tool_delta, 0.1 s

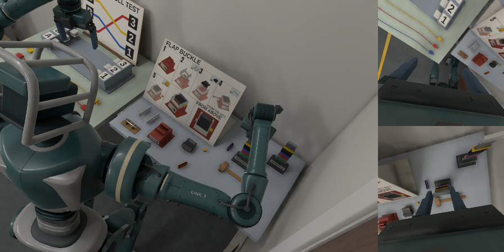R 335 833 584, 18 96 22, 78 0 -62, 41. L -325 649 834, 0 100 0, 96 0 -28, 110. Base. Camera 1011, 8 80 60, 99 -11 0

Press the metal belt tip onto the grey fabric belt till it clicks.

R496501512500499500490 L501501500500500500500 B500500500
